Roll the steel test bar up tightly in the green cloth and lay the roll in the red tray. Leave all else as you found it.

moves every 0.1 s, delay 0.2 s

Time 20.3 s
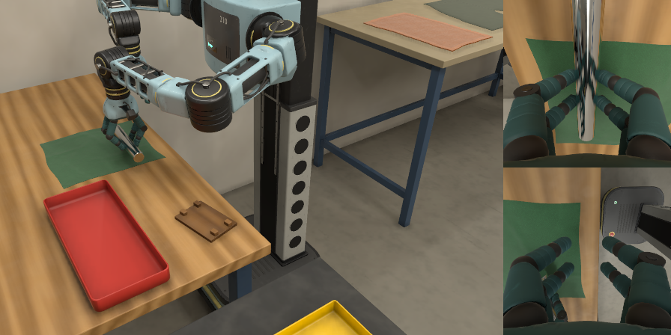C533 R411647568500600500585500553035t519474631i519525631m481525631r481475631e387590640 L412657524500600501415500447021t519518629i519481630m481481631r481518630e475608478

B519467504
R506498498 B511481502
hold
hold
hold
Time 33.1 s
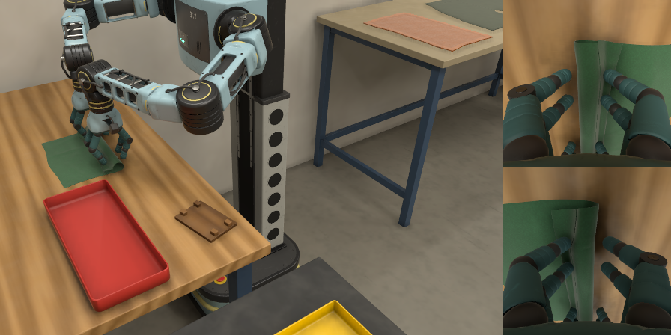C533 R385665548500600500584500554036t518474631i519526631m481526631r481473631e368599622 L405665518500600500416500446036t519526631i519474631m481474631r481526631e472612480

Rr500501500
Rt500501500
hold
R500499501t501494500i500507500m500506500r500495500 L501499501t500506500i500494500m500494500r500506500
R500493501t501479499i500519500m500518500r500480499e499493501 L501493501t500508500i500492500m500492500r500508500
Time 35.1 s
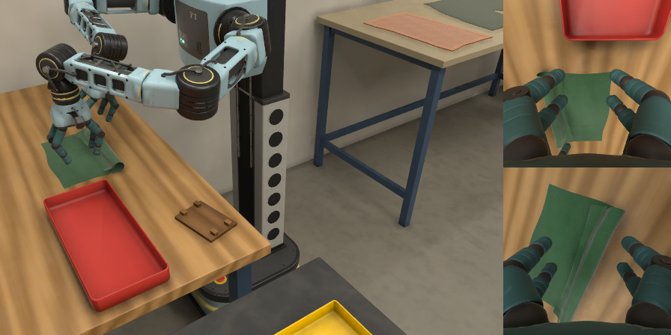C533 R387650543458591501551523583080t519452631i519548631m481548631r481451631e373586609 L396645490500600501416501446051t519534631i519467631m481467631r481534631e471601479

R504499494504484518500
R504499494503484517500
R504500495503484517500
R504500495504485517500
R504501495504485518500
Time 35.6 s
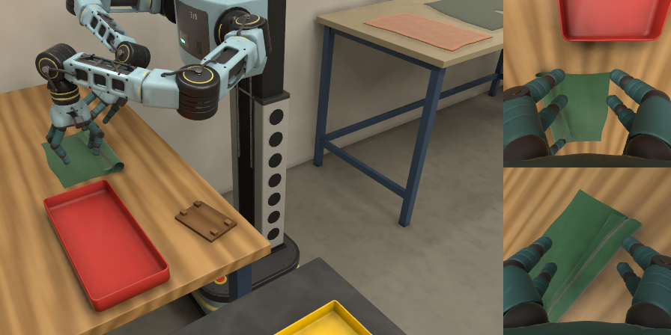C533 R389649540437577493524528593080t519452631i519548631m481548631r481451631e379582602 L396645490500600500416500446051t519534631i519467631m481467631r481534631e471601479

R504502494504484518500
R504503494504484517500
R503503495504484517500
R503503495504484517500
R503504495503484517500
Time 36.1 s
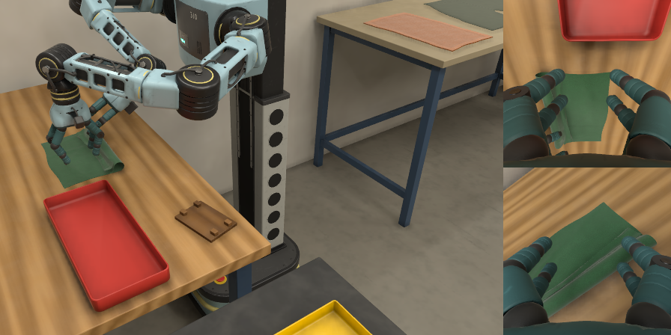C533 R390650537422560481496525597080t519452631i519548631m481548631r481451631e384580595 L396645490500600500416500446051t519534631i519467631m481467631r481534631e471601479

R503504495503484517500
R503504495504484518500
R503503495504484518500
R503503495504485517500e514502488
R503503495504485516500e506509493
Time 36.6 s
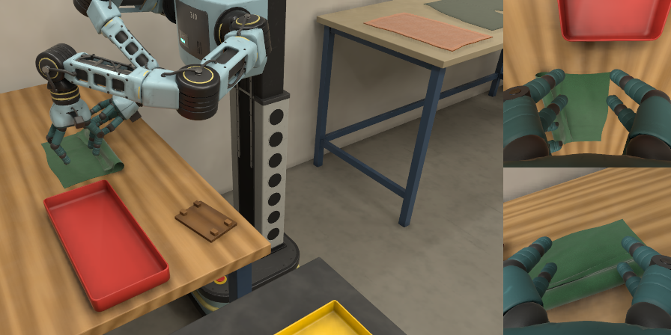C533 R391651534416540465468515593080t519452631i519548631m481548631r481451631e390579589 L396645490500600500416500446051t519534631i519467631m481467631r481534631e471601479

R502503496503486515500e500512497
R502503498503489512500e499512498
R501502499502492508500e499510499
R501501500501496505500
R501500500500498502500
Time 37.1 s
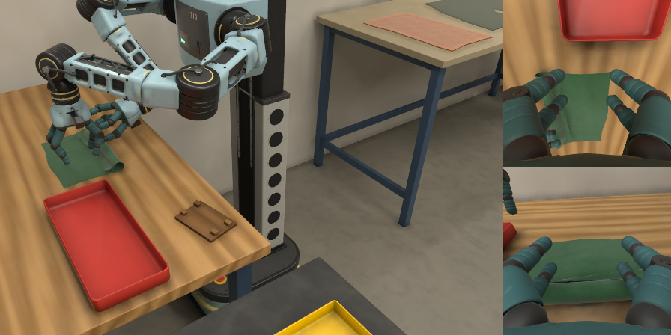C533 R391652531417525450448502586080t519452631i519548631m481548631r481451631e393582586 L396645490500600500416500446051t519534631i519467631m481467631r481534631e471602479

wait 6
L500499502
hold
hold
R501505502e497508501
R502510502e496514501
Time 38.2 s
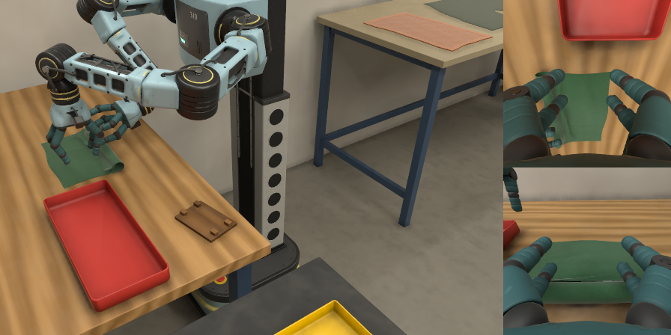C533 R392652531418523448446500584080t519452631i519548631m481548631r481451631e393583586 L396645490500600500416500446051t519534631i519467631m481467631r481534631e471601479

R502514503e497519500
R501515502e496520501
R496511499e493518504
R488507494e488517509
R477505487e482516514
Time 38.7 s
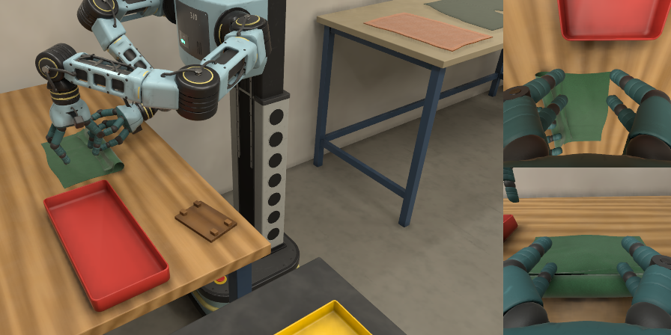C533 R392657531418522448446500584080t519452631i519548631m481548631r481451631e392588586 L396645490500600500416500446051t519534631i519467631m481467631r481534631e470602479

R467506481e482514515
R460507477e487510513 Le499498500
R457507475r500501500e489510512 Le499498500
R457506474e490512511
R456506474e493513508
